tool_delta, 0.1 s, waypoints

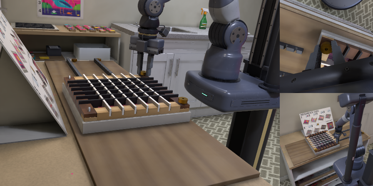R 38 249 928, 0 100 0, 87 0 -50, 25. Base. Camera 329, 3 34 94, 100 -9 0

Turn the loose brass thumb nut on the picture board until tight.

R500500499501500554475 B501500500
